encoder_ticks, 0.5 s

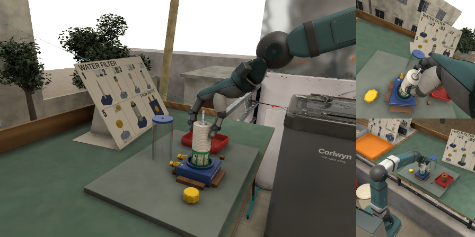R joints 8 1 111 28 28, 578 -40 141, 15 27 -95, 87 -50 0, 38, tips 15 19 124, 24 73 125, 7 73 125. Torso joints 572. Base. Camera 477 495 351, 28 -90 -32, -95 -31 4
2135,2056,3311,2366,2367,38,15,19,124,24,73,125,7,73,125,572,0,0,2048

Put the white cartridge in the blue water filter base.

2136,2051,3296,2386,2367,43,16,16,124,24,76,125,7,76,125,572,0,0,2048
